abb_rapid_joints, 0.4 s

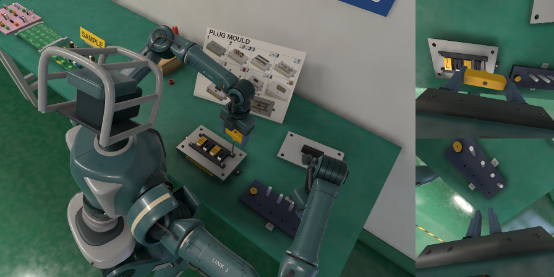R joints 130 76 -108 104 -75 109 -46, 381 -401 182, -1 0 -100, 97 -24 -1, 16. L joints 123 1 -106 85 -55 81 86, 401 -68 152, -1 0 -100, 17 -99 0, 75. Torso joints 260. Base. Camera -48 -517 944, 37 49 -79, 82 -57 2
T_ROB_R: MoveAbsJ [130.1,75.5,-107.7,104.5,-74.9,108.6,-46.2], vmax, fine, tool0;
T_ROB_R: g_MoveTo 15.9;
T_ROB_L: MoveAbsJ [122.6,1.2,-105.5,84.7,-55.3,80.7,85.5], vmax, fine, tool0;
T_ROB_L: g_MoveTo 75.5;
Set_torso [260.1];
Set_base [0.0,0.0,0.0];

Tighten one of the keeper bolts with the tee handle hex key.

T_ROB_R: MoveAbsJ [130.1,75.5,-107.7,104.4,-74.9,108.6,-46.2], vmax, fine, tool0;
T_ROB_L: MoveAbsJ [116.4,3.1,-98.7,85.4,-62.4,85.5,40.6], vmax, fine, tool0;
T_ROB_L: g_MoveTo 65.8;
